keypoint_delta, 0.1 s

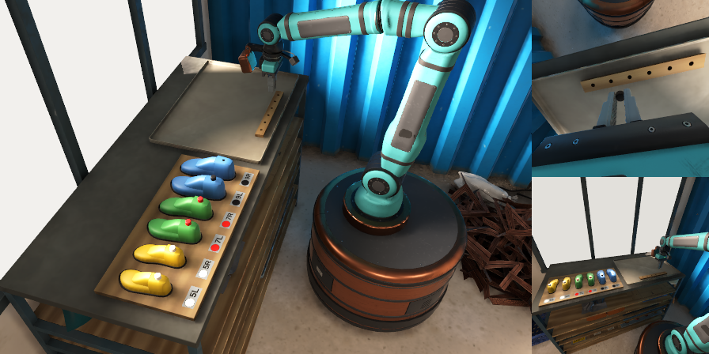R 32 933 1432, 1 100 1, -28 1 -96, 14. Camera 1025, 1 70 72, 100 -1 0

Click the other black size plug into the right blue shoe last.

R469490424495501484503500511
